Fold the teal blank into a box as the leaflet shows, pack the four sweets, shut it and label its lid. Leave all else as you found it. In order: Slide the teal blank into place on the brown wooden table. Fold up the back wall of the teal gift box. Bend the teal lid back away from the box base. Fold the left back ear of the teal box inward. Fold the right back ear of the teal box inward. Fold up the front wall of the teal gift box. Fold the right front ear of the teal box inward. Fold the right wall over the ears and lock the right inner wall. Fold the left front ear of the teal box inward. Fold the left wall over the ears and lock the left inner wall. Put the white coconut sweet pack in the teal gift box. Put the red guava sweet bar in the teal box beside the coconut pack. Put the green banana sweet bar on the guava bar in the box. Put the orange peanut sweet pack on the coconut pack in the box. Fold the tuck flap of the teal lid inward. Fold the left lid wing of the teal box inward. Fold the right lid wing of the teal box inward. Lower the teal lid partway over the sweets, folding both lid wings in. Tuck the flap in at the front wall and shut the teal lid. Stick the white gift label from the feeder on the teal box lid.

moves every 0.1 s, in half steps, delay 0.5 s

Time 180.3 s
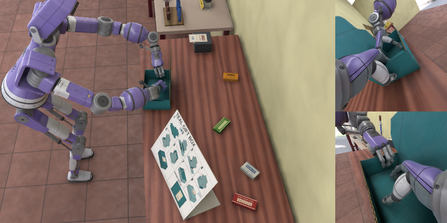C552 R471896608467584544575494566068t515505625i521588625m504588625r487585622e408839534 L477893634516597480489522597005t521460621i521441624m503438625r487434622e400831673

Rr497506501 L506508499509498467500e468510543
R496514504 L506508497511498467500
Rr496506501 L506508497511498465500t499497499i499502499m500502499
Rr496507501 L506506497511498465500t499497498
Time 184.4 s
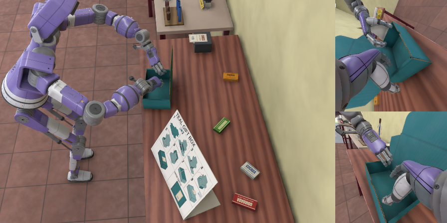C552 R467875591490595531575487565068t515505625i521588625m504588625r488589621e404824506 L480878634549587503488503599076t515499625i521408626m504408625r487408622e393821691

R435442460497504494500 L484420545502490504500
R433444456494510497500 L488414545501492508500
R436450450492516497500 L490416543501492510500
R437462442490520499500 L494420542499492514500
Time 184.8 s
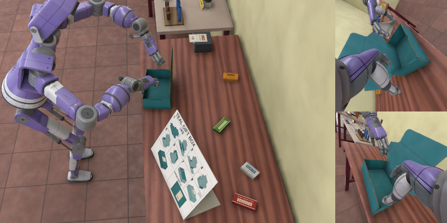C552 R460866582507597522571480568068t515505625i521588625m504588625r488589621e397819494 L476863645547588510478501598078t515500625i521407626m504407625r487407622e387811700

R443472439490522501500 L498428542499494516500
R465486461494514501500 L502448542499494516500e506470495
L506470547497492516500
R500502500 L509496559497488516500
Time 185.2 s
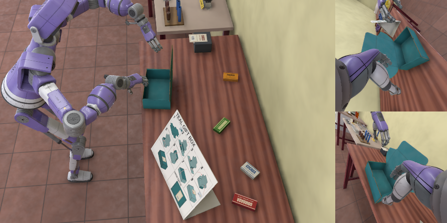C552 R446854573513598518574479563068t515505625i521588625m504588625r488589621e386812483 L473845655542590514472499596078t515500625i521407626m504407625r487407622e382803705

L512516569497484516500
L512534575497482514500
L510542573497480510500
L504530549499486506500
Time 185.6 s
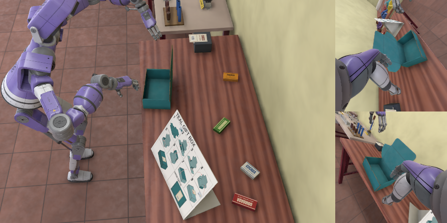C552 R438850564515598512581481556068t515505625i521588625m504588625r488589621e378809477 L472834663532594514468497595078t515500625i521407626m504407625r487407622e383799704

hold
hold
R500500498 L500500498
hold
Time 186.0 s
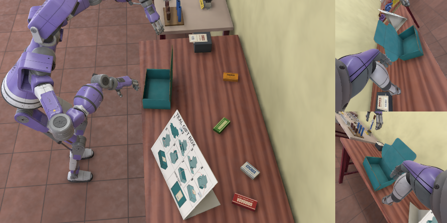C552 R438850564514598512581482556068t515505625i521588625m504588625r488589621e378809477 L474840679519597514456496590078t515500625i521407626m504407625r487407622e385800703

hold
B501499499
B505497496
B511493492
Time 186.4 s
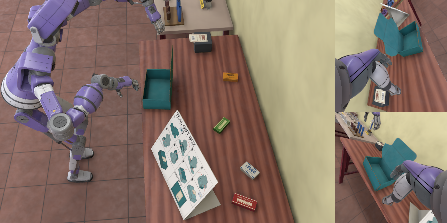C552 R438850564514598512581482556068t515505625i521588625m504588625r488589621e378809477 L474841682518597515454495589078t515500625i521407626m504407625r487407622e385800703

B518489488
B524486483
B530483479
B535479476
B539476473
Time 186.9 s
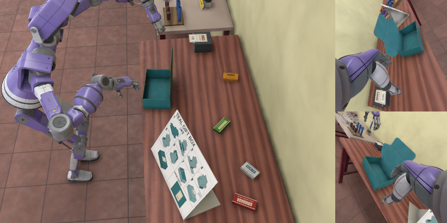C552 R440849562514598511581482555068t515505625i521588625m504588625r488589621e379809475 L477841679519597515455495589078t515500625i521407626m504407625r487407622e388800701

B544472468
B548470465
B552468463
B554466461
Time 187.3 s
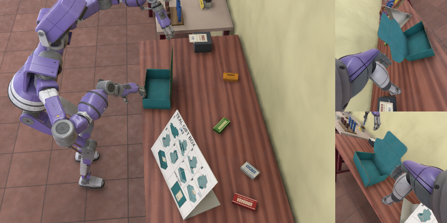C552 R450850549515598510584482551068t515505625i521588625m504588625r488589621e384809466 L494841663519597513460495592078t515500625i521407626m504407625r487407622e407800691

B557463458
B560461456
B561461456
B561461456
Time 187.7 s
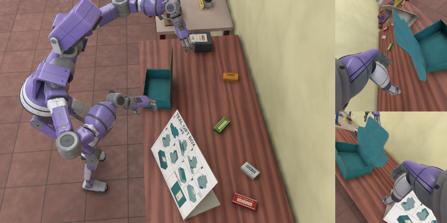C552 R466850524516598509589482542068t515505625i521588625m504588625r488589621e392809449 L521841634520597512470495595078t515500625i521407626m504407625r487407622e437800670

B563460455
B563460455
B561461456
B560462456
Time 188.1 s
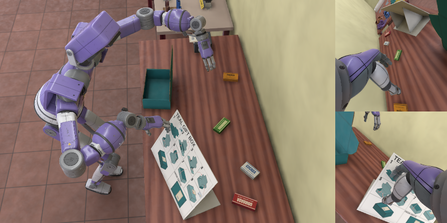C552 R482850491517598507594482530068t515505625i521588625m504588625r488589621e399809427 L551841593522597509482495598078t515500625i521407626m504407625r487407622e471800641

B558464458
B556465460
B552467463
B548469465
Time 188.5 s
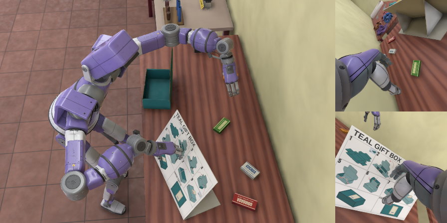C552 R495850455517598505597482517068t515505625i521588625m504588625r488589621e403809402 L576841547523597506495495600078t515500625i521407626m504407625r487407622e504800604

B545471467
B541475471
B537478474
B531481478
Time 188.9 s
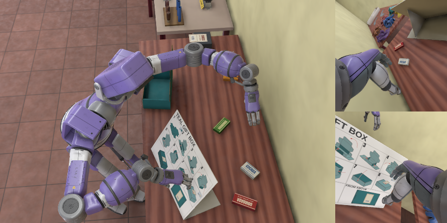C552 R501850425518598503598482507068t515505625i521588625m504588625r488589621e404809385 L592841508523597504506495600078t515500625i521407626m504407625r487407622e524800577

B525485482
B520488486
B514492490
B507496495
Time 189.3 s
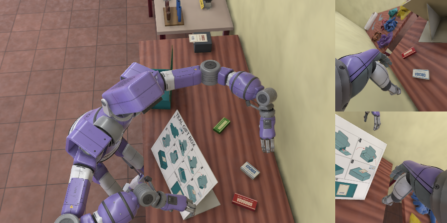C552 R504850396518598501598482497068t515505625i521588625m504588625r488589621e403809363 L603841469523597501516495599078t515500625i521407626m504407625r487407622e544800540

hold
hold
hold
hold
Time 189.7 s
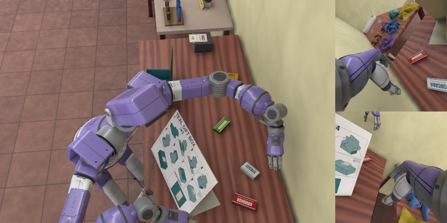C552 R504850383518598500598482492068t515505625i521588625m504588625r488589621e402809355 L606841452523597500520495598078t515500625i521407626m504407625r487407622e551800525

hold
hold
hold
R505506484502498500500 L490530527499512506500t500499500m500501500
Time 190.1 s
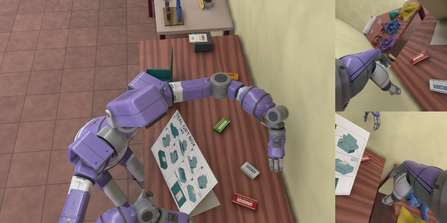C552 R504850383518598500598482492068t515505625i521588625m504588625r488589621e402809355 L606841452524597500520495598078t515500625i521407626m504407625r487407622e551800525

R512510473504496498500 L477562552497524512500t500495500i500503500m500502500
R510508479504496498500 L473580562499530514500t500499500i500501500m500501500
R505502492502498500500 L469580558503532514500
R500502498 L466582551505532514500i500499500m500499500
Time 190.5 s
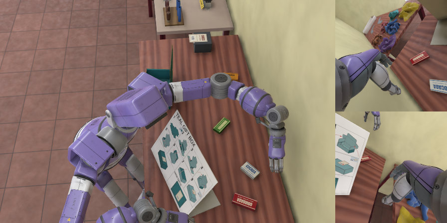C552 R504850383518598500598482492068t515505625i521588625m504588625r488589621e402809355 L606841451524597500521495598078t515500625i521407626m504407625r487407622e551800525

L466586547505532514500
L468588545507534513500e499526490
L470586544507534513500
L472586544505534512500
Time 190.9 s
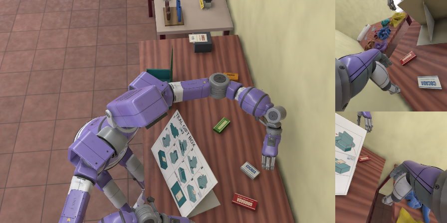C552 R506851379519598503598482494068t515505625i521588625m504588625r488589621e402809355 L601856462514599496540498592075t515498625i521408626m504408625r487407622e549807530

L475584540503532510500
L486552525501520506500
hold
L500500500500502500500
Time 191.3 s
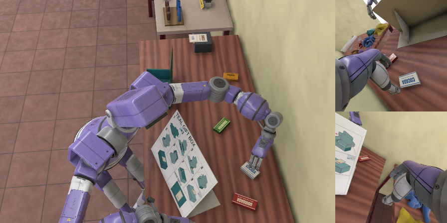C552 R506851379518598503598482494068t515505625i521588625m504588625r488589621e402809355 L593874472504600498561499579076t515499625i521408626m504407625r487407622e549814529

hold
R500500500
L502502496
L506512476
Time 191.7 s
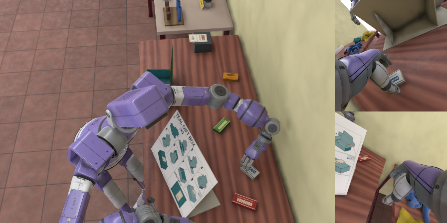C552 R506851379518598503598482494068t515505625i521588625m504588625r488589621e402809355 L590885478498600498572502569076t515499625i521408626m504407625r487407622e549819524

L510520459500502500500
L507516464
hold
L500500500
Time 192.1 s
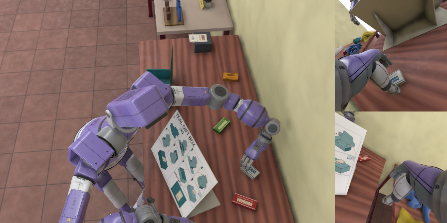C552 R506851379518598503598482494068t515505625i521588625m504588625r488589621e402809355 L590885478499600498573502569076t515499625i521408626m504407625r487407622e549819524

hold
hold
hold
L500524500t500496500i500504500m500505500r500504500
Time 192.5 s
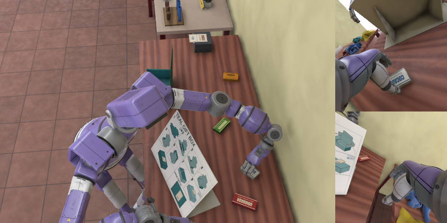C552 R506851379518598503598482494068t515505625i521588625m504588625r488589621e402809355 L591888472498600498573502568076t515499625i521408626m504407625r487407622e550821515

L500546502
L500550500i500504500m500505500r500504500
L500540500t500497500i500504500m500505500r500504500
L500522500t500497500i500504500m500505500r500504500
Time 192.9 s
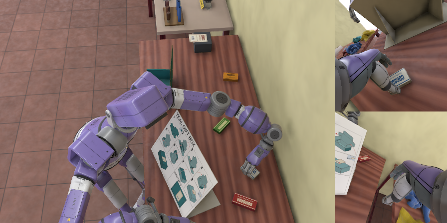C552 R506851379518598503598482494068t515505625i521588625m504588625r488589621e402809355 L591888472499600498573502568076t515499625i521408626m504407625r487407622e550821515

Lt500497500i500505500m500505500r500504500
Lt500497500i500505500m500505500r500505500
Lt500496500i500505500m500505500r500505500
Li500505500m500505500r500505500
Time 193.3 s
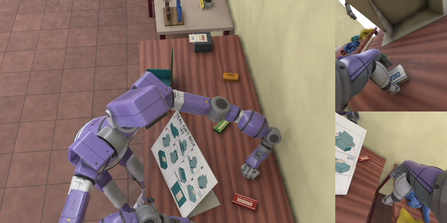C552 R506851379518598503598482494068t515505625i521588625m504588625r488589621e402809355 L591896472498600498573502568068t515495625i521412626m504413625r487411622e549825511

Lt500496500i500505500m500505500r500505500
Lt500496500i500505500m500505500r500505500
Lt500496500i500505500m500505500r500505500
Lt500501500i500505500m500501500r500505500
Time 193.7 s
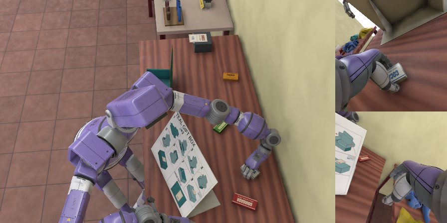C552 R506851379518598503598482494068t515505625i521588625m504588625r488589621e402809355 L591898472498600498573502568056t515491625i521419625m504420625r487418622e548826508

Lt500499500i500501500m500501500r500506500
Lt500493499i500502499m500502499r500506500
Lt501486499i500504499m500504499r500502499
L500490500t501483498i500507499m500504499r501503499
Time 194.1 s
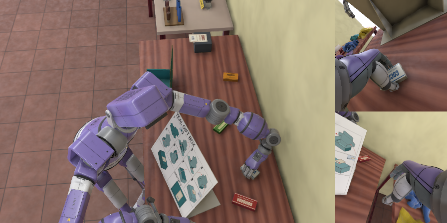C552 R506851379518598503598482494068t515505625i521588625m504588625r488589621e402809355 L591898472499600498573502568048t515488625i521425626m504425626r487424622e548826508

L500472500t500484498
L502438500t499484498i500509499m500506499r501502499
L500418500e510456549
L500440500e507464533
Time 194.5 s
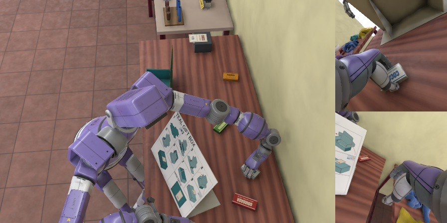C552 R506851379518598503598482494068t515505625i521588625m504588625r488589621e402809355 L591898472499600498573502568046t516487625i521426625m504426625r487427622e548826508

L498476500
hold
hold
hold
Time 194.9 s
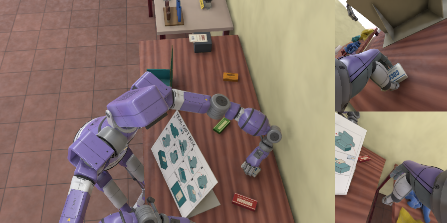C552 R506851379518598503598482494068t515505625i521588625m504588625r488589621e402809355 L591887472499600499573502568045t516486625i521426626m504427625r488427621e550821516

hold
hold
L498500500m501505499r500501500
hold
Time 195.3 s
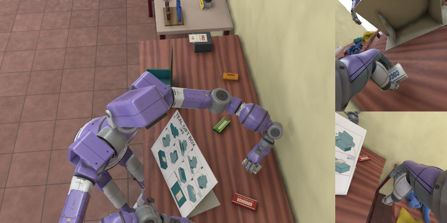C552 R506851379518598503598482494068t515505625i521588625m504588625r488589621e402809355 L591884472499600498573502568045t516486625i521427626m504427625r488427621e550819518

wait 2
R514496477496498498500t500495500i500505500m500505500r500505500 L490458501501498494500
R528496454494494496500 L478414502501496490500
R537500445496488496500 L472390498505494484500
R538508449500484498500 L475396490514494481500
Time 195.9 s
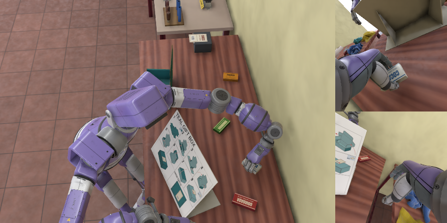C552 R506851379518598503598482494068t515505625i521588625m504588625r488589621e402809355 L591884472499600498573502568045t515486625i521426626m504426626r488426622e550819518

R534518457504486502500 L483396483518492479500
R525524466506492504500 L489402483518492481500e504450504
R512516481504496502500 L495438492513496489500e502464498
R503506494 L498478500
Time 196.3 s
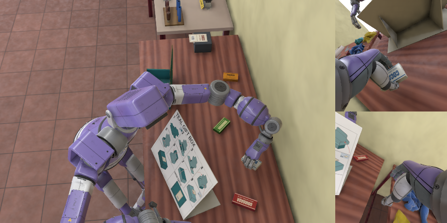C552 R511851372520598501598480499077t515501625i521593625m504593625r488594621e404810354 L587870472506600501571496570045t515486625i521426626m504426626r488426622e549812531

L500498500500500500500
hold
hold
hold
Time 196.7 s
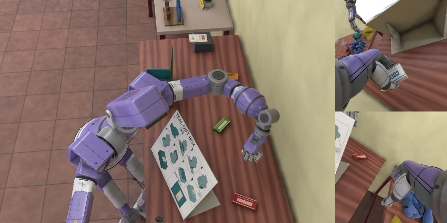C552 R516855365518598506598482505078t515500625i521593625m504593625r488594621e409811354 L585852469518598512567479572045t515486625i521426626m504426626r488426622e549804534

B500500506
B500499517
B500499530
B500498542
B500498551
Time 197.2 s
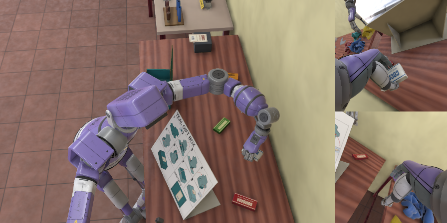C552 R516855365518598506598481506078t515500625i521593625m504593625r488594621e410812354 L585851469519597513566478571045t515486625i521426626m504426626r488426622e549802533

B500497561
B501497569
B501496574
L500500500 B500496576
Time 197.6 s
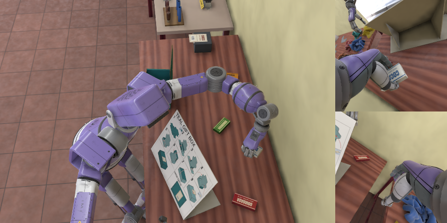C552 R523855370518598507598481512078t515500625i521593625m504593625r488594621e419812352 L586851479518597514562478575045t515486625i521426626m504426626r488426622e544802542

B500497577
B501497577
B501497575
B500497570
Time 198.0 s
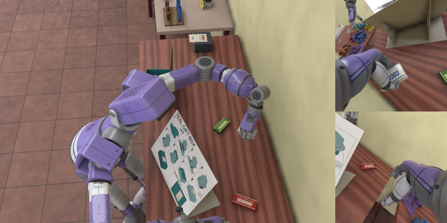C552 R541855387516598510594481530078t515500625i521593625m504593625r488594621e444812350 L582851506515597517547478586045t515486625i521426626m504426626r488426622e529802562

B500497564
B500497557
B501498547
B501498535
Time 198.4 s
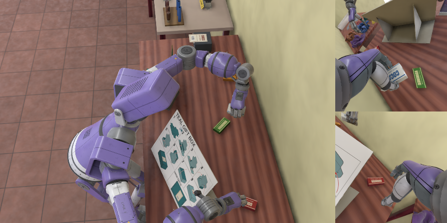C552 R559855413513598514584481550078t515500625i521593625m504593625r488594621e473812355 L572851538511597520526478594045t515486625i521426626m504426626r488426622e507802580

B500499523
B500500511
hold
hold
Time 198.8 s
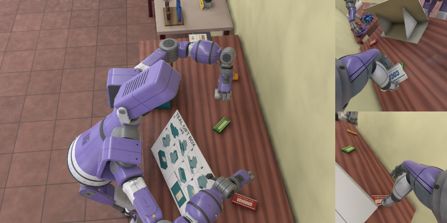C552 R567855434511598516575481564078t515500625i521593625m504593625r488594621e489812361 L559851559507597521510478597045t515486625i521426626m504426626r488426622e492802588

hold
hold
hold
hold
